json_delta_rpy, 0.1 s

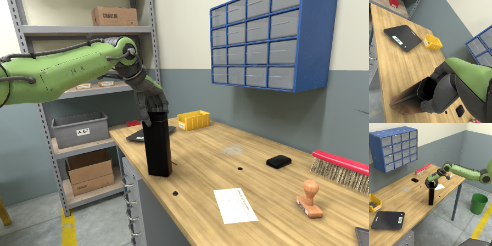R 566 -143 184, 4 -15 -99, 96 26 0, 38, tips 16 17 124, 21 70 126, 4 71 125, -13 71 121. Camera 105 -591 352, 78 56 -28, 57 -82 -7

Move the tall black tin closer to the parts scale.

{"arm": {"grip": 0.24}}
